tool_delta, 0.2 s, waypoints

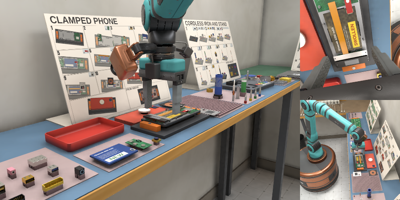R 29 189 696, 1 100 0, 76 0 -65, 79. Camera 248, 0 24 97, 100 1 0

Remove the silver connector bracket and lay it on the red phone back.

R497498501500499500500
